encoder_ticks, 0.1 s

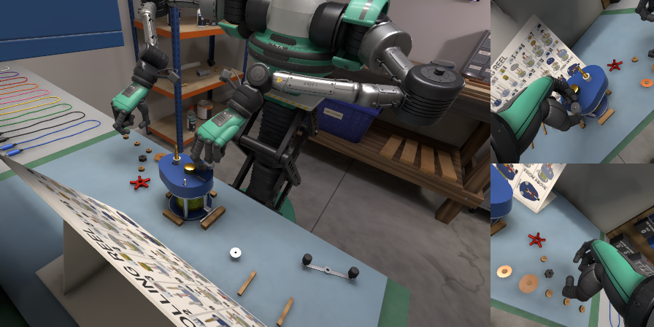R joints 92 67 -109 119 41 -54 72, 483 -234 113, 0 0 -100, 100 -1 0, 18, tips 17 24 106, 17 70 108, 7 43 74, -10 41 66, -21 39 59. L joints 81 44 -90 116 44 -66 64, 480 53 156, 1 -2 -100, -96 29 -2, 26, tips 15 -26 124, 24 -67 125, 7 -67 125, -10 -40 66, -21 -39 59. Torso joints 292. Base. Camera 857 358 525, -70 -38 -60, -56 82 12
3095,2812,803,3399,2517,1431,2862,18,17,24,106,17,70,108,7,43,74,-10,41,66,-21,39,59,2968,2552,1025,3370,2546,1303,2778,26,15,-26,124,24,-67,125,7,-67,125,-10,-40,66,-21,-39,59,292,0,0,2048

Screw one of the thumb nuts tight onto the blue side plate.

3095,2813,803,3399,2517,1432,2862,18,17,23,106,17,70,108,7,43,73,-10,41,66,-22,39,59,2936,2438,1048,3335,2462,1031,3089,26,15,-26,124,24,-67,125,7,-67,125,-10,-40,66,-21,-39,60,292,0,0,2048
